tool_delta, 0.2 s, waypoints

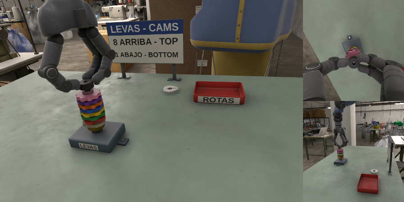R -160 166 423, 0 100 0, 62 0 79, 21, tips 0 -23 158, 15 18 159, -15 22 160. Camera 315, -4 46 89, 100 8 0

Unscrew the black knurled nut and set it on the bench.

R493500502500500444485t500507497i500497498m500495498
